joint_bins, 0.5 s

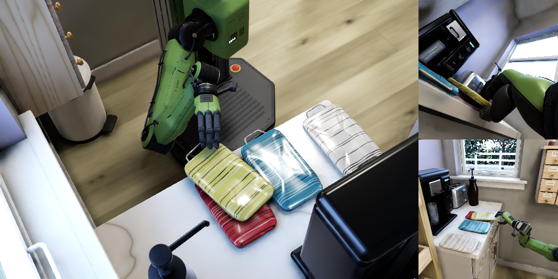R joints 45 54 140 -101 34, 474 -414 945, 66 -56 -50, 40 -31 86, 34, tips 15 22 125, 21 71 125, 5 71 125, -13 72 121. Torso joints 302. Camera 1041 -864 2149, -41 32 -85, 67 74 -5

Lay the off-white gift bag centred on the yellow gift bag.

156 113 133 104 104 113 128 126 128 128 131 128 128 131 128 128 130 128 128
